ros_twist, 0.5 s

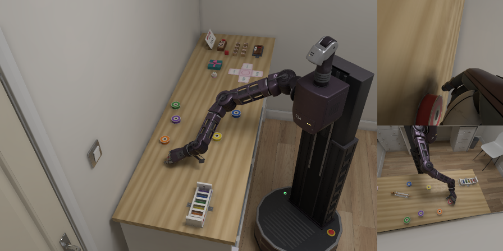R 592 -415 841, -4 -73 -68, 100 -5 0, 60, tips 13 -11 103, 13 88 104, 5 36 63, -8 33 56, -18 33 50. Base. Camera 1221 791 2271, -39 -64 -67, -82 57 -7

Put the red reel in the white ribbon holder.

twist: {linear: {x: 0.001, y: -0.001, z: -0.009}, angular: {x: 0.00, y: 0.00, z: 0.00}}
gripper: {position: 0.060}
thumb: {thumb_x: 0.000, thumb_y: 0.000, thumb_z: 0.000}
index: {index_x: 0.000, index_y: 0.000, index_z: 0.000}
middle: {middle_x: 0.000, middle_y: 0.000, middle_z: 0.000}
ring: {ring_x: 0.000, ring_y: 0.000, ring_z: 0.000}
little: {little_x: 0.000, little_y: 0.000, little_z: 0.000}
cmd_vel: {linear: {x: 0.000, y: 0.000}, angular: {z: 0.000}}
